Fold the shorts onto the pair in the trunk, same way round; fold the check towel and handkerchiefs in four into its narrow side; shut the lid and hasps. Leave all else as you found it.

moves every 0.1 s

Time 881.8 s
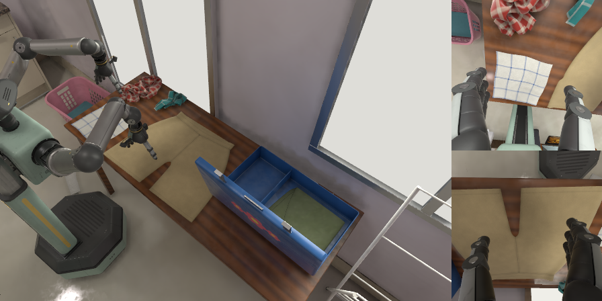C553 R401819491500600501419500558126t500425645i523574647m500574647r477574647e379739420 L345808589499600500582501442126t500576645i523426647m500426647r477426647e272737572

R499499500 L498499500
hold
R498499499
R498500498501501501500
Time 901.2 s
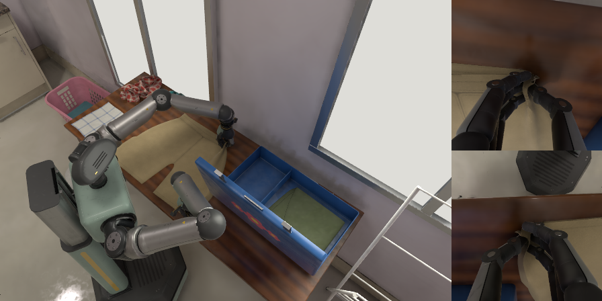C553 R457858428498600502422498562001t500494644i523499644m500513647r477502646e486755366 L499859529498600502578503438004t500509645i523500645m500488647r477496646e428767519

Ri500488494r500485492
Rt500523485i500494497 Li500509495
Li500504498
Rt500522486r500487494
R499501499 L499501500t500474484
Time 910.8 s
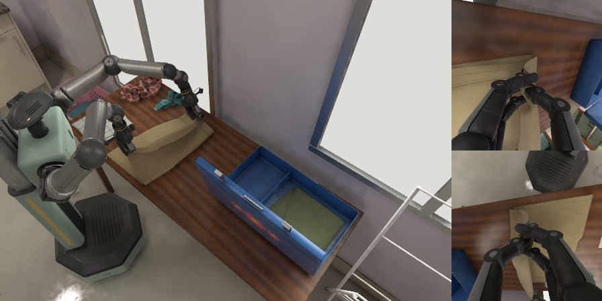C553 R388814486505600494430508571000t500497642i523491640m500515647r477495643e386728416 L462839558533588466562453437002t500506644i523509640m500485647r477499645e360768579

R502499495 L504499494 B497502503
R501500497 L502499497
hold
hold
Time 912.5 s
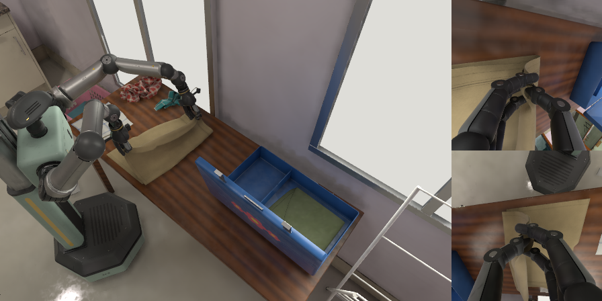C553 R381820491506599491428511569000t500497642i523491640m500515647r477494643e384726425 L459841561536587466563450440003t500506644i523509640m500485647r477499645e355769585

R483515512499498499500 L492505506499498498500
R483516511499498499500 L492504507498497498500
R484516511499498500500 L492504506
R485516511499498500500 L493505506499498499500
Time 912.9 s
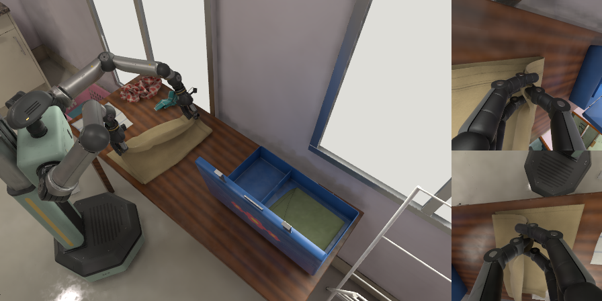C553 R375827496507599490426513566000t500497642i523491640m500515647r477494643e385728435 L456843563539585465563448443003t500506644i523509640m500485647r477498645e350771591

R485517510499499499500 L493505505499498498500
R485518510498499499500 L493505506499498498500
R485518510498498499500 L493505506499498499500
R486518509499498499500 L493506505499498499500
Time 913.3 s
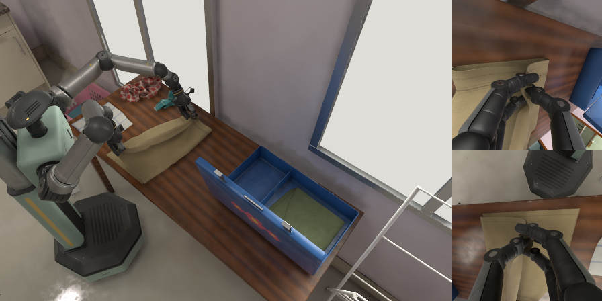C553 R368836501509599486425516564000t500497642i523491640m500515647r477494643e385732447 L453846567541584465564446446003t500506644i523509640m500485647r477498645e346774596

R487519509499499499500 L494506505
R487519509499499499500 L495506505499499499500
R488518508499499499500 L495506505499499499500
R489516506499499499500 L495505505499498499500
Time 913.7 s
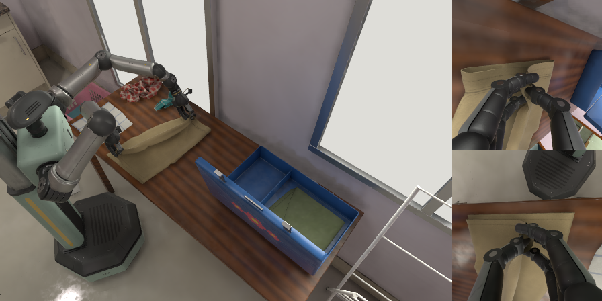C553 R363845506511598484424518562000t500497642i523491640m500515647r477494643e384736458 L450850569543583464564444447003t500506644i523509640m500485647r477498646e343776600

R492513504499499500500 L497503503
R493511503499499500500 L498503502500499499500
R495508501 L499502502
R496505500 L499501502500499499500
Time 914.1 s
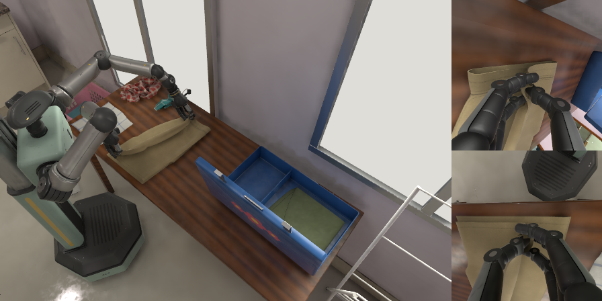C553 R360850508511598483423520561000t500497642i523491640m500515648r477493642e383739464 L449851570544582464564443449003t500506644i523510640m500485647r477498646e341777602

R497502500500499500500
R498501499 L500499500
hold
hold
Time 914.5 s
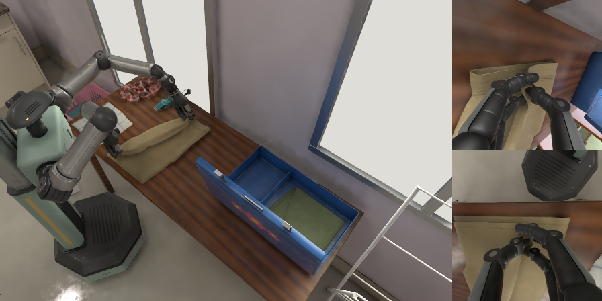C553 R360851509512598483423520560000t500497642i523491640m500515648r477493642e382740465 L448852570545582464564443449003t500506644i523510640m500485647r477498646e341778602

hold
R497500497 L498499499502500502500
R495502496501501501500 L497500497504500503500
R495503495502501502500 L497500496504499504500
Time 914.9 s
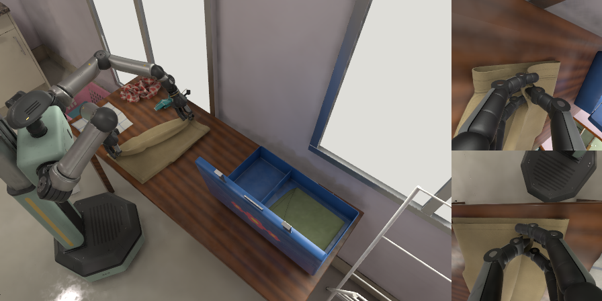C553 R359852508511598484423518561000t500497642i523491640m500515648r477493642e383740465 L447852570542584467566446447003t500506644i523510640m500485647r477498646e342777601

R495503496 L496501496504499504500
R496501497501500501500 L498499497
hold
hold
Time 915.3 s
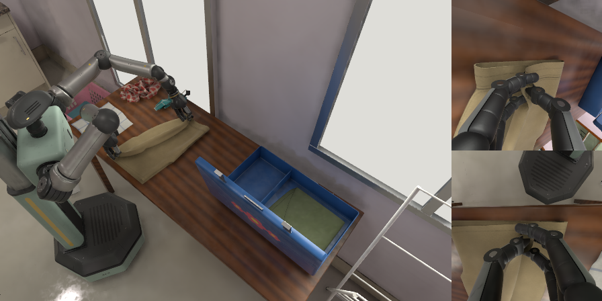C553 R358852508510598485423517561000t500497642i523491640m500515648r477493642e384741464 L446853569540586469568450446003t500506644i523510640m500485647r477498646e343775600

hold
R498500499t500520487r500495497 L500500499501500501500t500476485
R497501500501500500500t500510493i500508503m500487495r500504500 L499500499501499502500t500486491i500492503m500512496r500504497
R496501501501500501500t500491500i500518505m500500498r500520503 L499500499501499502500t500506498i500482505m500499498r500489500
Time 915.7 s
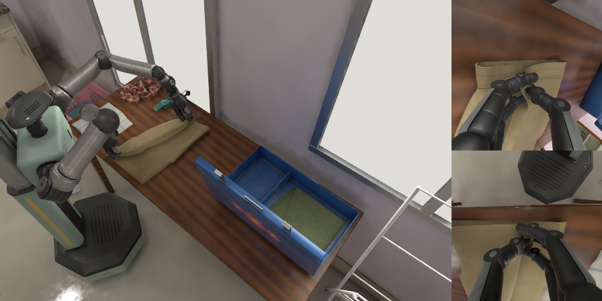C553 R357853508510599486423516561001t500497642i523494641m500515648r477495642e384741465 L446853569538587470569452446003t500506644i523507641m500485647r477496646e344775599

R494501501501500501500t500477502i500531506m500509499r500526504 L499500500502500503500t500520500i500468506m500490499r500481500
R493502502502500501500t500475503i500528505m500511500r500524504 L497500501503500503500t500523501i500471504m500489499r500482500
R493503504502500501500t500479502i500521502m500511500r500521502 L495500501503500504500t500522502i500472503m500490500r500483501
R492503506502500501500t500490501i500510501m500505500r500511501 L494501502504500505500t500510501i500482501m500494500r500491501
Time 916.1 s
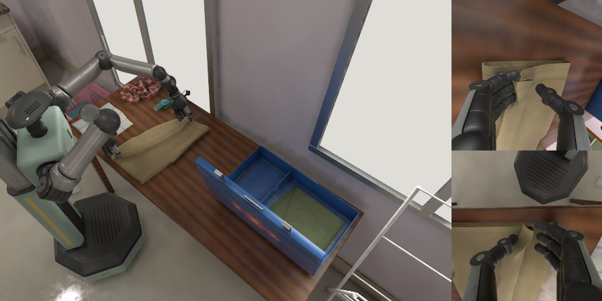C553 R355854510508599488422514562030t500476645i523522646m500524647r477520646e385743466 L445854570534590473571456444032t500524644i523478646m500475646r477478646e346774597

R491502506502500501500i500504500 L493502504504500505500t500503500i500494500m500499500r500496500
R490501506503500502500r500501500 L492501505504500505500t500499500i500502500m500501500
R490500507503500502500 L491500505504500505500
R490500507503500502500t500501500 L490500505505500505500
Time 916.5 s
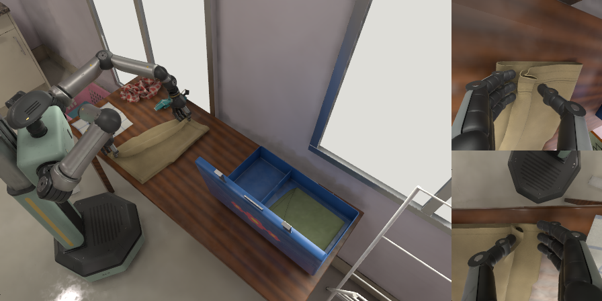C553 R350855514505600492422509562036t500472645i523526646m500526647r477526647e385744468 L441855573526594479574466442036t500528645i523474646m500474646r477474646e348771594

R490500506503500502500 L490499506505500505500
R490499506503500502500 L489498507504500505500
R490499506503500502500 L488499508504500505500
R490499506503500502500 L487499508504500505500
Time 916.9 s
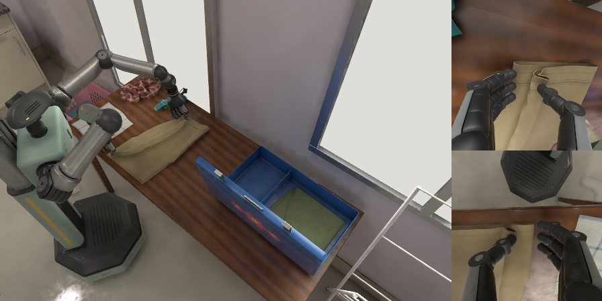C553 R346855517502600496422504562035t500473645i523526646m500526647r477526647e385746469 L436855577519597485576476440035t500527645i523474646m500474646r477474646e348769593

R491499505503500502500 L488499508503500505500
R493499504503500501500 L490499507503500503500
R495500503502500501500 L491499505502500502500
R496500502 L492498503502500502500
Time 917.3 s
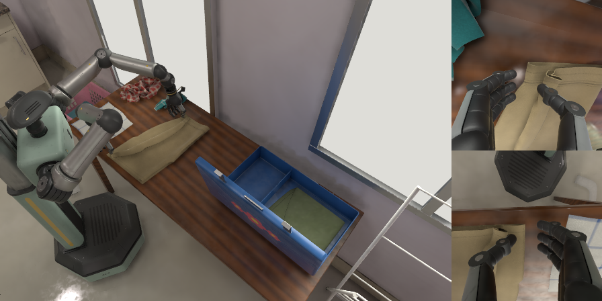C553 R343855519500600499422501562035t500473645i523526646m500526647r477526647e385747469 L432855581515598489577481439035t500527645i523474646m500474646r477474646e348767593

R497499501501500501500 L495499502502500502500
L497499500
hold
L499499499
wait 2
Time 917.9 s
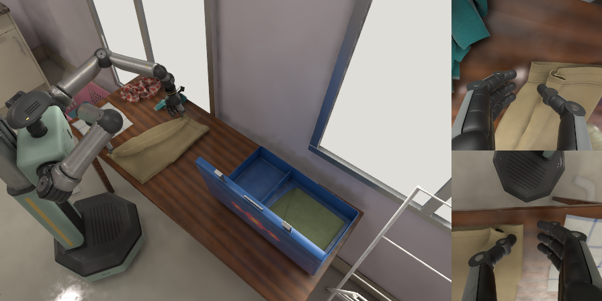C553 R343855519499600500422500562035t500473645i523526646m500526647r477526647e386747469 L431855581513599490578483439035t500527645i523474646m500474646r477474646e348766592

hold
hold
R500500498
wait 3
R501497499t500496500i500503500m500503500r500503500 L499497499500501501500t500504500i500496500m500496500r500496500
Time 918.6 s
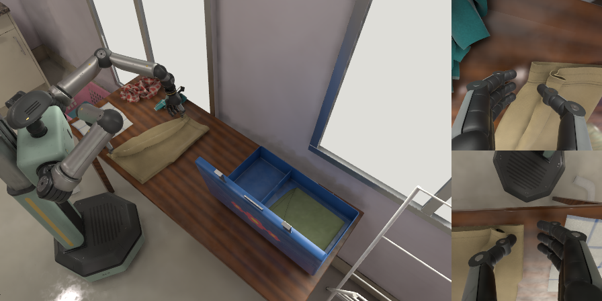C553 R343855519499600500422500562035t500473645i523526646m500526647r477526647e386747469 L431855581513599490577483439036t500527645i523474646m500474646r477474646e348767592

R502495499500501500500t500493500i500507500m500507500r500507500 L499496498t500508500i500492500m500493500r500493500
R504493500500502500500t500490500i500510500m500510500r500510500 L500494498502501501500t500511500i500489500m500490500r500490500
R505491500500503499500t500488500i500511500m500511500r500512500 L499493497502502502500t500512500i500488500m500489500r500488500
R507488500500504499500t500487500i500512500m500512500r500512500 L499491496502503503500t500513500i500488500m500488500r500488500
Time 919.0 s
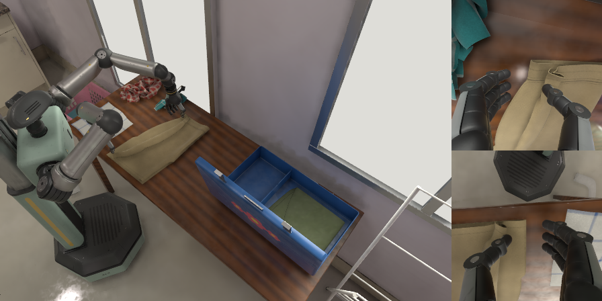C553 R345852519500600500424500565055t500463645i523536647m500536647r477536647e386746467 L431853581510599491576487437056t500538645i523463646m500464647r477463646e349765590

R509487501500504500500t500487500i500512500m500512500r500512500 L498490494503503503500t500513500i500488500m500488500r500488500
R511488501500505500500t500487500i500512500m500512500r500512500e502493490 L498490493504503503500t500513500i500488500m500488500r500488500
R513490501501506500500t500490500i500509500m500509500e502494490 L498490492504504504500i500492500
R516493501502505500500 L498490490504504504500
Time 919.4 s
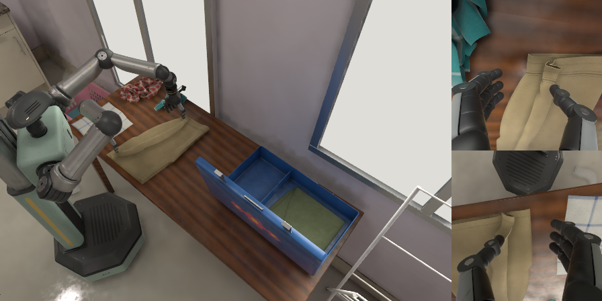C553 R351847521500600501430499571081t500450645i523549647m500549647r477549647e387743463 L430848578504600496573494432082t500550645i523451647m500451647r477451646e353762584

R518496500502504502500 L498492489504504504500
R520498500503504503500 L497495489504504505500
R523498500503504502500 L497496487504505504500
R524498500503503502500r500501500 L497497482504505504500
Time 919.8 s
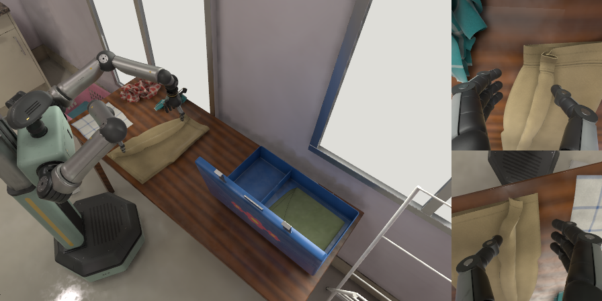C553 R359846521497600504433495574084t500448645i523550647m500550647r477550647e392744456 L430847574499600501569502428084t500552645i523450647m500450647r477450646e356759577

R524498500503503502500 L496497479504504504500
R525499500503503503500 L495497476504504503500
R525499500504504503500 L495498474504505503500
R523499499504504502500e509504482 L495499475504505504500e509494475
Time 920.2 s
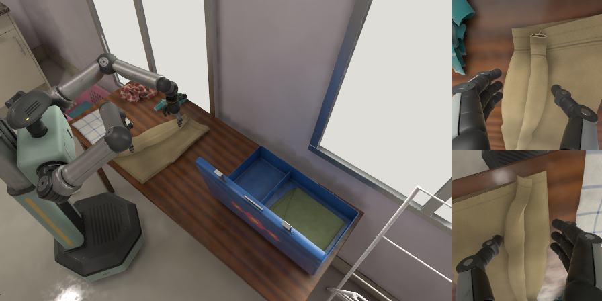C553 R372846521492599510438487578084t500448645i523550647m500550647r477550647e398747448 L428846563493599508563511423084t500552645i523450647m500450647r477450646e360757570

R521499499503503502500 L495498476504504504500e508491472
R516499499503503502500 L496498479504504503500
R512499500503504502500 L496499483504504503500
R508500500503503502500 L497501490503504503500
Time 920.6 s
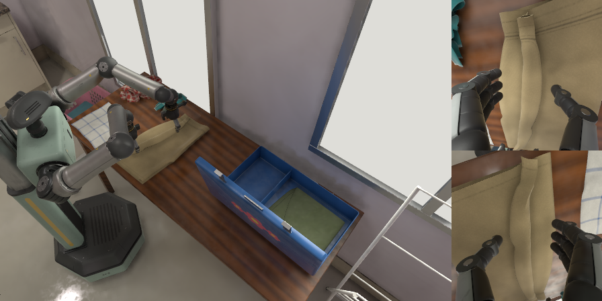C553 R379845521490598515443482580084t500448645i523550647m500550647r477550647e401749442 L426845555489598515557519420084t500552645i523450647m500450647r477450646e363754559

R503502500503502502500 L499503496502503502500
R500507500 L499508498
R499512499 L499513499
R499514500 L498514500
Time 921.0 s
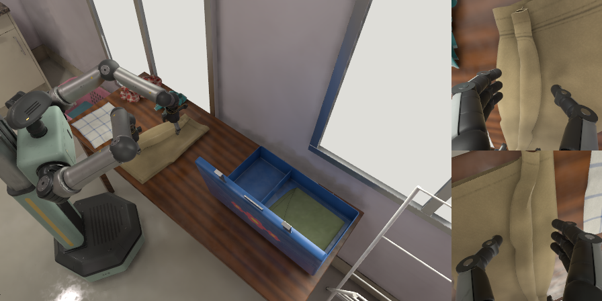C553 R379849521488598517444479580084t500448645i523550647m500550647r477550647e403752440 L426850554488598516555520419084t500552645i523450647m500450647r477450646e364756557

R499513500 L499513500
R498510500 L499510499
R499506499 L498507499
R499503499
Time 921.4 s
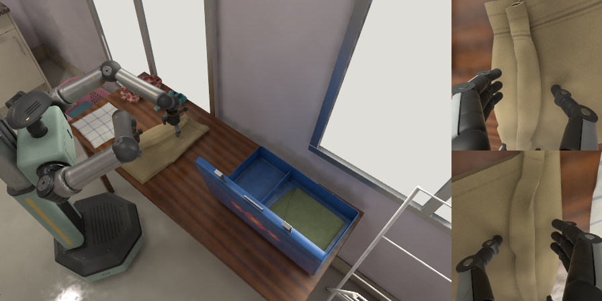C553 R379854522488598517444479580084t500448645i523550647m500550647r477550647e404755441 L426854554488598516555520419084t500552645i523450647m500450647r477450646e365759558

L499500500
R499499500
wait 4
R499499500
hold
hold
R498500501 L498499501501500500500
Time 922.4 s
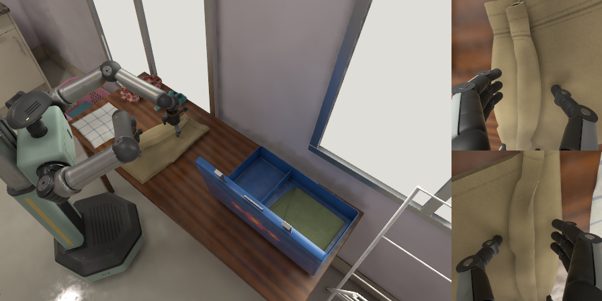C553 R379854522489598517444479580084t500448645i523550647m500550647r477550647e404755442 L426854554488598516555520419084t500552645i523450647m500450647r477450646e365759558

R497500503 L497499502
R496500504 L496499504
R495500505 L495499505
R494500507 L493499507
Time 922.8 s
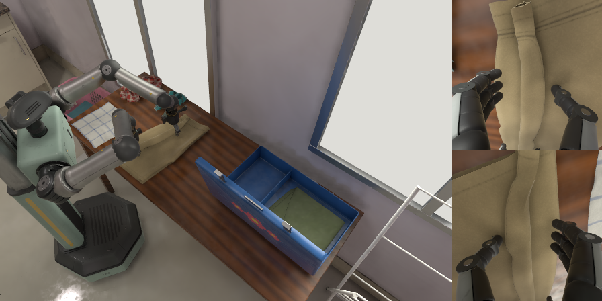C553 R378854523488598517444479580084t500448645i523550647m500550647r477550647e404755444 L425854556488598517555521419084t500552645i523450647m500450647r477450646e364758560

R493500509 L492499508
R492499511 L492499510
R491499511e494499514 L491499511
R491499512500501500500 L491499512501500500500
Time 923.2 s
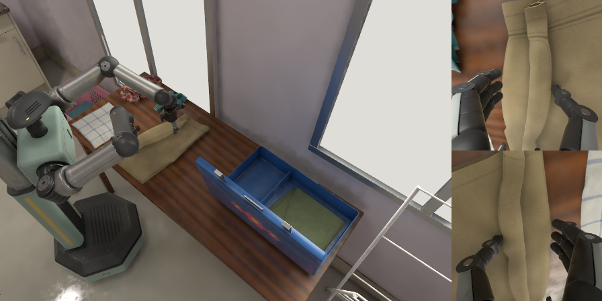C553 R375854528488598517444479580084t500448645i523550647m500550647r477550647e402755449 L422854560488598517555521419084t500552645i523450647m500450647r477450646e362757565

R491498512 L491498512
R491496510 L491496511
R491494510 L491493510
R492492510 L492491509
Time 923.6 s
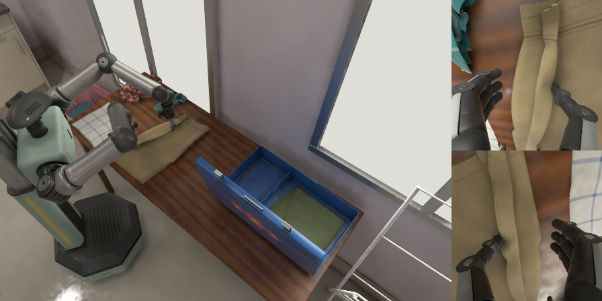C553 R371853533489598517445479581084t500448645i523550647m500550647r477550647e400755454 L418853566488598518555521420084t500552645i523450647m500450647r477450646e359755569

R492492510 L492491509
R492494511500500500500 L492494510
R491496511 L491496511
R491497511 L491497511
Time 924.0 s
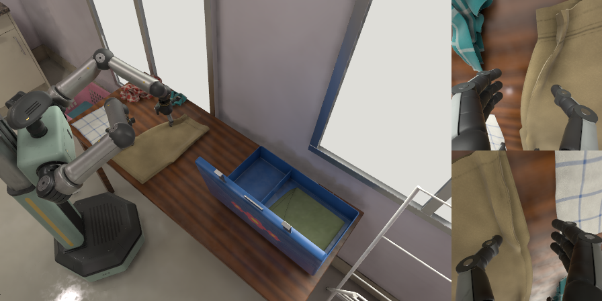C553 R368850539488598517445479581084t500448645i523550647m500550647r477550647e397754459 L415850570488598518555521420084t500552645i523450647m500450647r477450646e355753573

R491498511 L491497511
R491498512 L491498511
R491499511 L491498511
R491500511e493500512 L491499511
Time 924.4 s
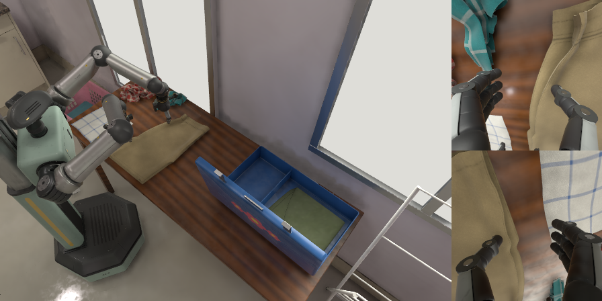C553 R364850543488598517445480581084t500448645i523550647m500550647r477550647e394755464 L412850575488598518555521420084t500552645i523450647m500450647r477450646e352752578

R491501511e492500512 L492500511
R492501510 L492501509
R493501508 L493502508
R494501506 L495501506
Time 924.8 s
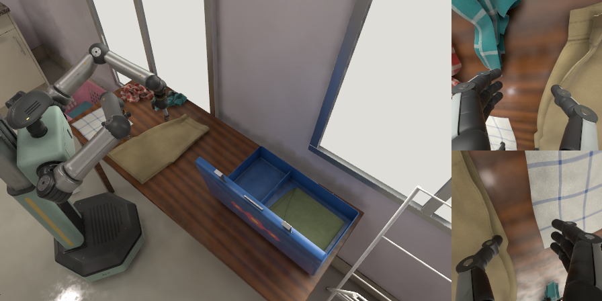C553 R360850549488598517445480581084t500448645i523550647m500550647r477550647e391755469 L408851581488598518555521420084t500552645i523450647m500450647r477450646e349752582

R496501505 L495501504
R497501503 L496500503
R497500502 L497500503
hold
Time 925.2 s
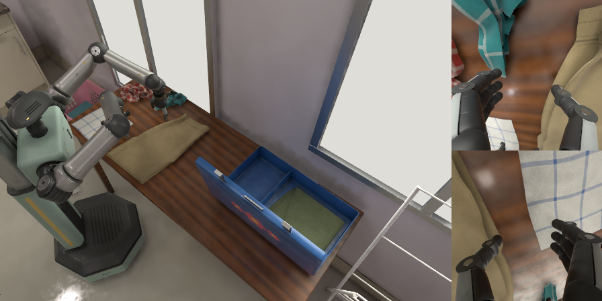C553 R359851551488598517445479581084t500448645i523550647m500550647r477550647e390756471 L407851583488598518555521420084t500552645i523450647m500450647r477450646e348752583

hold
hold
hold
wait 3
R502497497499499500500t500504500i500497500m500497500r500497500 L500497498500499499500t500494500i500504500m500503500r500504500
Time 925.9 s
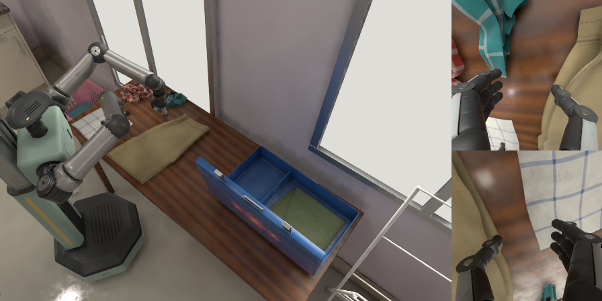C553 R359851551488598517445479581084t500448645i523550647m500550647r477550647e390756471 L407851583488598518555522420084t500552645i523450647m500450647r477450646e348752583

R504495496499497499500t500507500i500493500m500493500r500494500 L501495498499497498500t500490500i500507500m500507500r500508500
R506492495499495498500t500510500i500490500m500490500r500491500 L501493498498496498500t500487500i500510500m500510500r500511500
R508490494498494497500t500510500i500489500m500489500r500489500 L502492497498495498500i500511500m500512500r500512500
R511488493497493497500i500488500m500488500r500489500 L503490496498493498500i500512500m500512500r500512500
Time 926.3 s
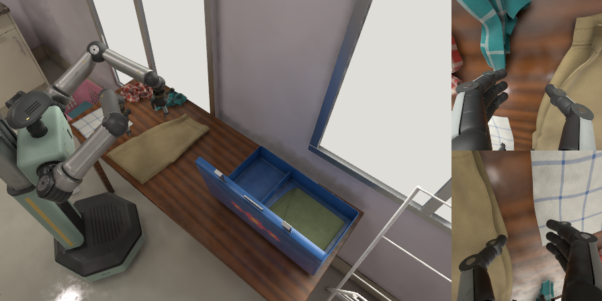C553 R363848549490599513438484577065t500457645i523540647m500540647r477541647e389753470 L408849582490598514562518423062t500541645i523461647m500461647r477461646e346752585

R513486492496492497500t500506500i500488500m500488500r500488500 L503489495497492497500t500496500i500512500m500512500r500512500
R518485490495490496500t500506500i500488500m500488500r500488500 L504488494497490496500t500494500i500512500m500512500r500512500
R520485488495489495500t500508500i500490500m500489500r500488500 L505487493496489496500t500491500i500510500m500506500r500506500
R522487487495488495500t500510500i500495500m500495500r500494500 L506488492496489496500t500489500i500505500m500505500r500505500
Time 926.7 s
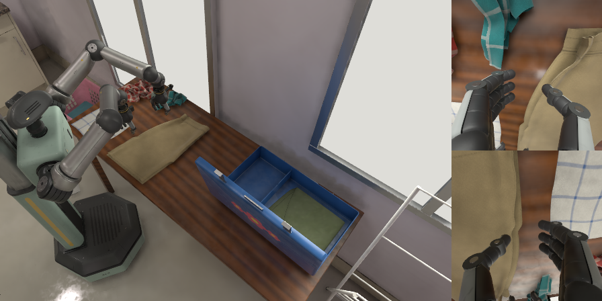C553 R370842545494600506428492568047t500463645i523528647m500528647r477529647e385746469 L410844580493599509572511431046t500536645i523472647m500472647r477472646e344751586

R525489486495488495500t500512500i500496500m500496500r500495500 L507489491496489496500t500498500i500501500m500502500r500501500
R526494486496488496500t500507498i500495499m500496499r500495499e493488496 L507491491496489496500t500489498i500506499m500508499r500507499
R527497485498488498500t500501500i500498500m500498500r500498500e498491492 L507493491496488496500t500498500i500502500m500503500r500502500
R530499483499489499500t500502500 L507496491497488497500t500495500
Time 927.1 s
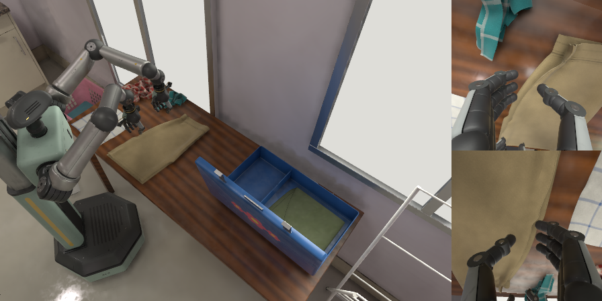C553 R381839539499600500416499554034t500472644i523523646m500523646r477523647e383741466 L413841576498600502583502445032t500527644i523477646m500477646r477477646e343752588

R532500482500489499500t500506499i500498499m500498499r500498499 L508498490497488498500t500491498i500504499m500504499r500504499
R536499481500488500500t500515496i500493498m500493498r500493498 L509499489498488499500t500499500i500499500m500499500r500500501e507502495
R537499480500488500500t500502500i500501500m500501500r500501500 L509499488499488499500
R537499480500488500500 L509499488499487500500t500503501r500498501
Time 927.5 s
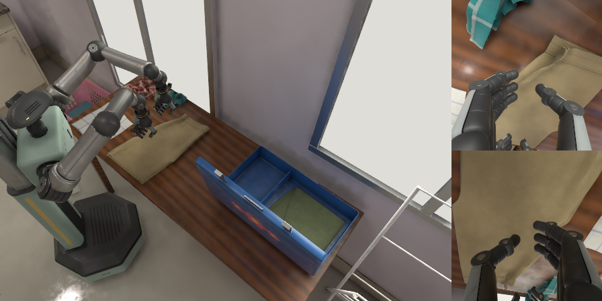C553 R399839530500600500407500536024t500479643i523521646m500521646r477521646e386739460 L418840571500600499593499464030t500525644i523477646m500477646r477477647e345752587

R539499479500488500500 L508499487498487500500
R539500480500488500500 L509499487498488500500
R538500480500488499500 L510499486499488500500
R537499481500488499500 L510500485499487500500
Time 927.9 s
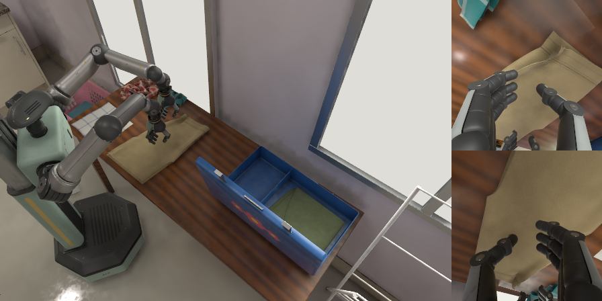C553 R414840523500600500402500520031t500475645i523524646m500524646r477524647e389739454 L422840566501600497598499480032t500526645i523476646m500476646r477476647e349755584

R536499482500488500500e509507494 L510500484499487500500e511502487
R533499485501488500500e513513494 L510500484498487500500e511499485
R532500486501488500500e514515495 L511500484498487500500e511502486
R529501488501488500500e514516496 L511500484499488500500
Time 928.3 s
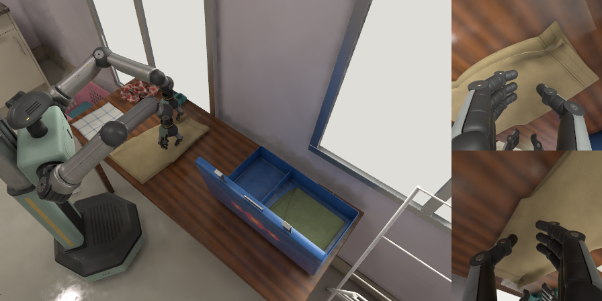C553 R430839516499600501400499501031t500475645i523524646m500524646r477524647e394743451 L427841560501600494600499500032t500526645i523476646m500476646r477476647e353755578

R527501489502488500500e514517494 L511501483499488500500
R525503491503487500500e513516494 L511502482499488500500
R524504492503487500500e511515496 L512501482499488500500
R521504493503488500500e509515499 L511501484499489500500
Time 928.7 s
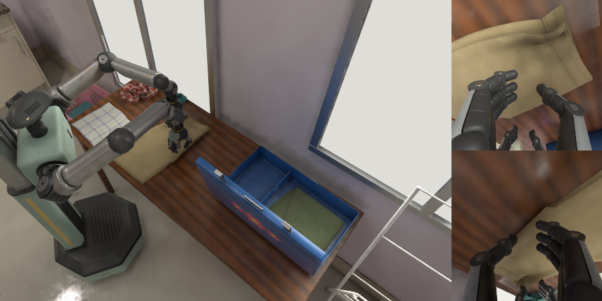C553 R443841512498600505402499479031t500475645i523524646m500524646r477524647e399749448 L433842551502600493598500521032t500526645i523476646m500476646r477476647e358757573

R518504494503489500500e508515500 L509501485498490500500
R514503496502491500500e507513502 L507500487499492499500
R510502497501493500500e505511504 L506501489499493499500
R507502498501495500500e504509504 L504501492499495500500e505500489
